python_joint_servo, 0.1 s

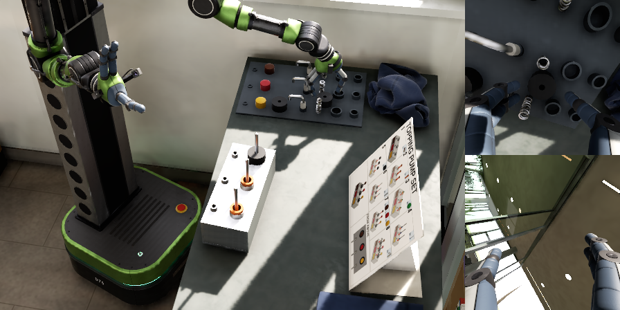R joints 21 -18 142 3 -30 -3, 490 -374 629, 68 -24 69, -65 24 72, 126, tips 0 -75 146, 12 74 147, -12 74 147. L joints 20 21 58 -17 -41 -154, 606 433 69, 0 0 -100, 80 60 0, 70, tips 0 44 146, 12 -43 146, -12 -43 147. Torso joints 791. Base. Camera 1338 -1191 1551, -40 58 -71, 84 55 -3
right.servo_j([0.373, -0.310, 2.475, 0.052, -0.524, -0.046])
right.gripper.move(0.126)
right.move_thumb(0.000, -0.075, 0.146)
right.move_index(0.012, 0.074, 0.147)
right.move_middle(-0.012, 0.074, 0.147)
left.servo_j([0.346, 0.366, 1.008, -0.294, -0.722, -2.685])
left.gripper.move(0.070)
left.move_thumb(0.000, 0.044, 0.146)
left.move_index(0.012, -0.043, 0.146)
left.move_middle(-0.012, -0.043, 0.147)
torso.move(0.791)
base.move(0.000, 0.000, 0.000)

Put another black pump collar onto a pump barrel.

right.servo_j([0.372, -0.309, 2.474, 0.050, -0.524, -0.045])
left.servo_j([0.346, 0.376, 0.970, -0.304, -0.693, -2.671])
left.gripper.move(0.064)
left.move_thumb(0.000, 0.040, 0.146)
left.move_index(0.012, -0.039, 0.146)
left.move_middle(-0.012, -0.039, 0.147)
